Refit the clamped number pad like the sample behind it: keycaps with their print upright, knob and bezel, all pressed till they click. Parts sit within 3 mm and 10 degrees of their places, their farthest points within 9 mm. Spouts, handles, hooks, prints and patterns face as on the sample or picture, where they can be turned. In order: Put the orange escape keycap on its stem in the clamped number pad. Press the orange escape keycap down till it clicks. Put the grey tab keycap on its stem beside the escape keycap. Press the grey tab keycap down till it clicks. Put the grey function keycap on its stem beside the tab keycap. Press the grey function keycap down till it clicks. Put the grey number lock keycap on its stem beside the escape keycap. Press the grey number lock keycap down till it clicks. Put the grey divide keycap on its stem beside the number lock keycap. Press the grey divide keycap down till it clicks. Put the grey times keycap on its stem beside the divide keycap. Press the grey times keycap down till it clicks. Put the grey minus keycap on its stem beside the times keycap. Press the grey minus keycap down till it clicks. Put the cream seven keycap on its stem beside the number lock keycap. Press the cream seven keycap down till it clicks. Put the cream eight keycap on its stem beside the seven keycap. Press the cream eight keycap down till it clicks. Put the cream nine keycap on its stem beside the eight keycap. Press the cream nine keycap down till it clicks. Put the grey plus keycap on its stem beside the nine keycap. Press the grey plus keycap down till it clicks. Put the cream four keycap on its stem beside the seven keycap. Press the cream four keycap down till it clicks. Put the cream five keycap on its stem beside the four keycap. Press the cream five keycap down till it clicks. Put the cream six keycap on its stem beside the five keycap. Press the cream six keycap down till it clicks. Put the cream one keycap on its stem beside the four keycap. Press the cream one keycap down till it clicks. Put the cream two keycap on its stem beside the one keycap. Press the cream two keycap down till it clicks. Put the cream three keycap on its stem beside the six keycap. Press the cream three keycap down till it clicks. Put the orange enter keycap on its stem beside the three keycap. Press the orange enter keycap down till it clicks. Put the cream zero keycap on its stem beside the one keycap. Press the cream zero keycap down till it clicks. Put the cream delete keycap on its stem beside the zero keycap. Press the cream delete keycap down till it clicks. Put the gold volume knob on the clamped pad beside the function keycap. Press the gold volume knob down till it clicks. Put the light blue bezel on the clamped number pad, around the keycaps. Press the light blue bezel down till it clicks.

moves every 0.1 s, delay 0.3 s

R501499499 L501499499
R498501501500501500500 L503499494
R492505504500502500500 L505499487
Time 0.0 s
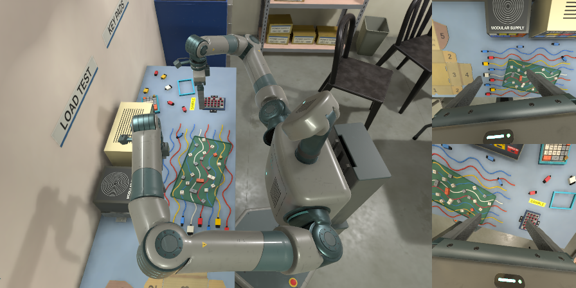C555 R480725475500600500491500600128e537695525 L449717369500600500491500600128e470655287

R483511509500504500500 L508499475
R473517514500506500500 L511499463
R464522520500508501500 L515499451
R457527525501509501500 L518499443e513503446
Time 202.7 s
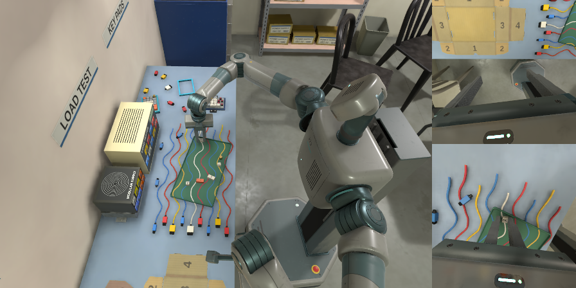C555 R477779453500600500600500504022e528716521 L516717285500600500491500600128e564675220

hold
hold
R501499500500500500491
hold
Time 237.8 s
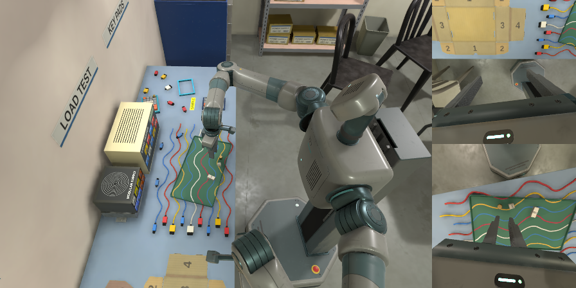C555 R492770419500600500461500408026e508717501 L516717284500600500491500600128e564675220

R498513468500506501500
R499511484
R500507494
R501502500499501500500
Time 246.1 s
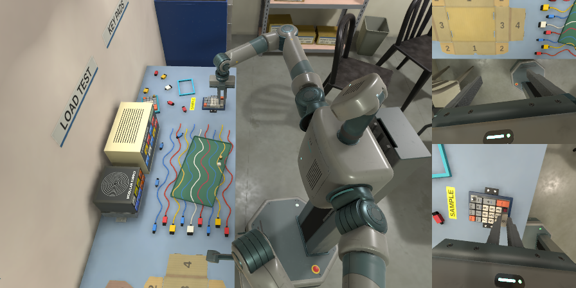C555 R505775513500600500600500494020e584695543 L516717285500600500491500600128e564675220

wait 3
R501500500
hold
hold
R501498500
R501496500500500500480
R501495500
hold
hold
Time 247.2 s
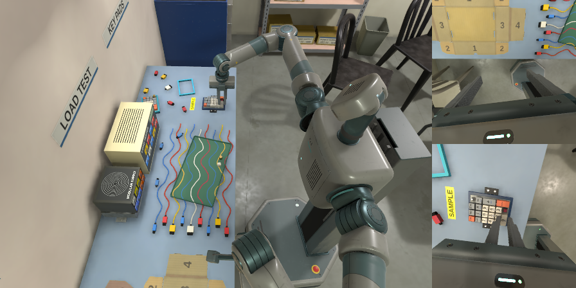C555 R505775513500600500600500494020e584695543 L516717285500600500491500600128e564675220

R501500500
R501506500
R501514500
R501519499
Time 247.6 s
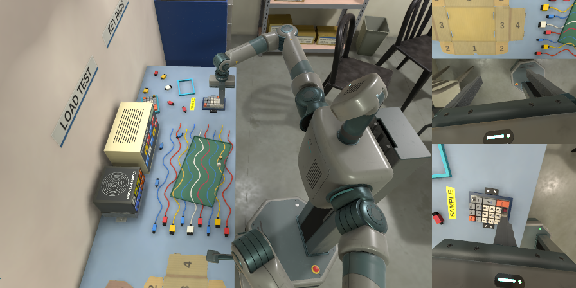C555 R505774513500600500600500494000e584695543 L516717285500600500491500600128e564675220

R501524500
R502525500
hold
R502525500
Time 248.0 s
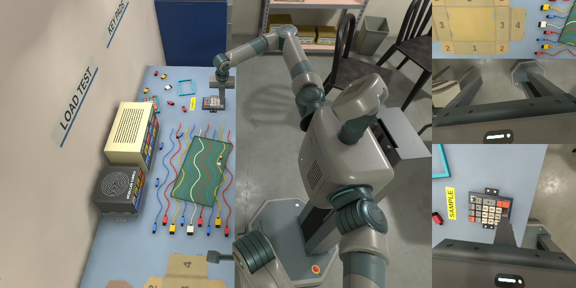C555 R505775514500600500600500494000e584695543 L517717284500600500491500600128e564675220

hold
hold
hold
R502511500
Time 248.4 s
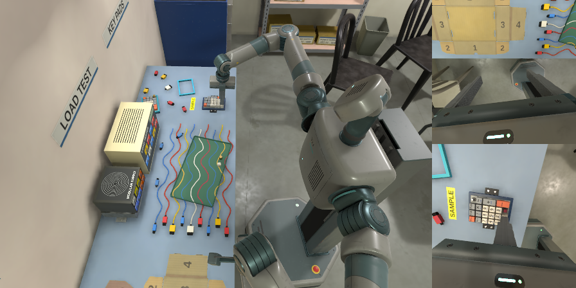C555 R505775514499600501600501494000e584695543 L517717284500600500491500600128e564675220

R502498499
R501489493499499499500
R500481484499499500523
R499481465500498501500
R499486447500498501500
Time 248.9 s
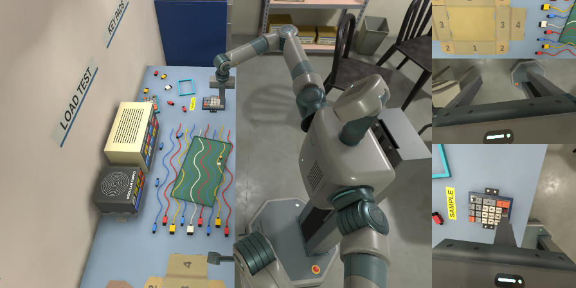C555 R505775514500600500600500494000e584695543 L516717285500600500491500600128e564676220

R498494436500497500500
R496498432500497500500
R496500432500497500500e449516491
R496500431500497500500e446516488
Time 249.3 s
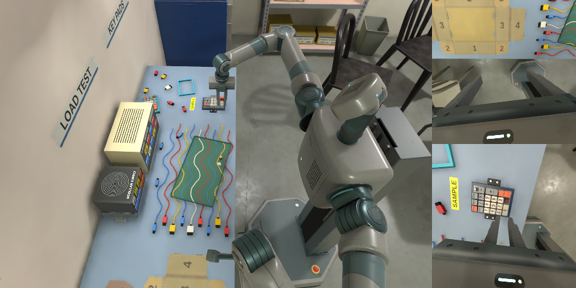C555 R505770504500600500600500496023e580696543 L516716285500600500491500600128e564675220

R497499431499497500500e442514483
R497499432499497500500
R497499432499497500500
R497500432500497500500
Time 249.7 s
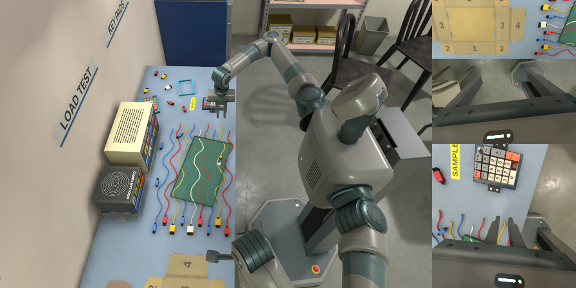C555 R503770479500600501600500500023e560703539 L516717285500600500491500600128e564675220

R497500431500497500500
R497500431500497500500
R497499431499497500500e435512453
R497499432499497500500
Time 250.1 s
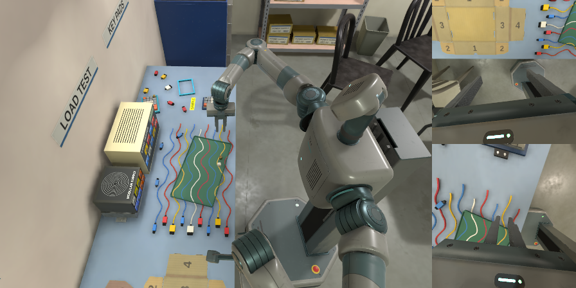C555 R502770456500600501600500503023e539708529 L516717285500600500491500600128e564675220

R497500435499497500500
R497503441500497500500
R498509455500497500500
R499513470499497500500
